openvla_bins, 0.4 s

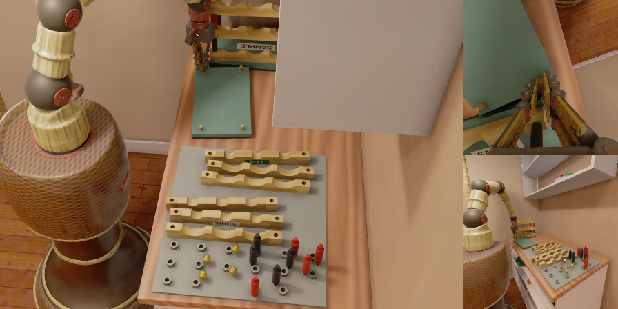R -105 -329 2173, 1 65 76, -92 -30 27, 9. Base. Camera 1484, -1 -65 -76

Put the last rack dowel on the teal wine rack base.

127 137 136 127 127 129 0 128 128 128
